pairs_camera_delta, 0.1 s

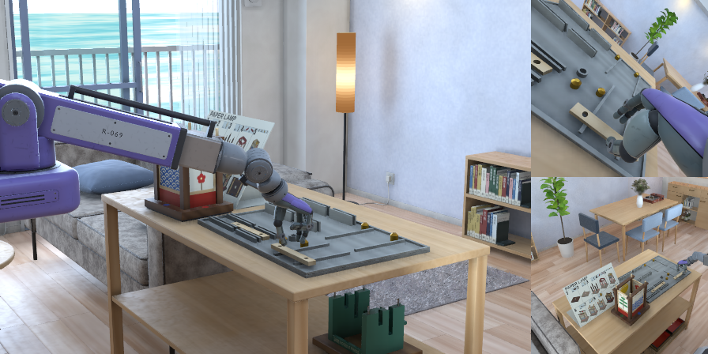R 67 154 1961, 0 98 21, 84 -11 52, 33, tips 15 23 122, 24 71 123, 7 72 123, -8 31 78, -18 32 70. Base. Camera 1399, -1 -98 -21

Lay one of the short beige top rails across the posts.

position x=+0 y=+23 z=+4 rotation rx=+0.0 ry=+0.0 rz=+0.1 thumb thumb_x=+0 thumb_y=-1 thumb_z=+0 index index_x=+0 index_y=+0 index_z=+0 middle middle_x=+0 middle_y=+0 middle_z=+0 ring ring_x=+0 ring_y=+0 ring_z=-1 little little_x=+0 little_y=+0 little_z=+1
